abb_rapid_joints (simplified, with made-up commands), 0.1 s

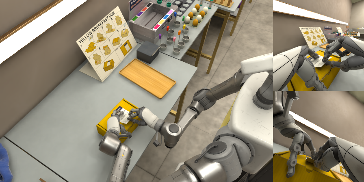R joints 29 8 -75 98 -60 -87 95, 537 99 908, 79 10 -60, 61 -16 78, 0, tips 16 37 134, 25 51 134, 6 54 135, -11 46 60. L joints 53 69 -86 118 41 -3 63, 551 131 883, -14 -57 -81, -81 54 -24, 101, tips 9 7 133, 25 -109 136, 10 -111 134, -11 -43 71. Torso joints 722. Base. Camera 153 645 1969, 33 -52 -78, -84 -54 0
T_ROB_R: MoveAbsJ [28.9,7.7,-75.5,98.3,-59.7,-86.8,95.3], v10, fine, tool0;
T_ROB_R: g_MoveTo 0.0;
T_ROB_R: Set_thumb [16.4,37.4,134.3];
T_ROB_R: Set_index [25.1,51.4,134.4];
T_ROB_R: Set_middle [6.4,54.0,134.6];
T_ROB_R: Set_ring [-10.9,46.5,60.2];
T_ROB_L: MoveAbsJ [52.7,69.1,-85.7,117.8,40.7,-3.5,62.9], v10, fine, tool0;
T_ROB_L: g_MoveTo 100.5;
T_ROB_L: Set_thumb [9.2,6.9,133.4];
T_ROB_L: Set_index [25.5,-108.5,135.7];
T_ROB_L: Set_middle [10.5,-111.2,134.3];
T_ROB_L: Set_ring [-10.9,-43.4,71.2];
Set_torso [722.0];
Set_base [0.0,0.0,0.0];

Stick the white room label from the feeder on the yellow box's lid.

T_ROB_R: MoveAbsJ [28.6,6.0,-71.9,102.5,-50.7,-88.3,88.6], v200, fine, tool0;
T_ROB_R: g_MoveTo 1.2;
T_ROB_R: Set_thumb [16.5,36.9,134.3];
T_ROB_R: Set_index [25.1,53.4,135.4];
T_ROB_R: Set_middle [6.5,55.6,134.9];
T_ROB_R: Set_ring [-10.9,46.5,60.1];
T_ROB_L: MoveAbsJ [54.7,68.5,-88.3,117.1,42.1,-3.6,63.1], v150, fine, tool0;
T_ROB_L: g_MoveTo 97.1;
T_ROB_L: Set_thumb [9.3,6.1,133.6];
T_ROB_L: Set_index [25.4,-108.3,135.8];
T_ROB_L: Set_middle [3.5,-104.2,137.3];
T_ROB_L: Set_ring [-10.9,-43.4,71.3];
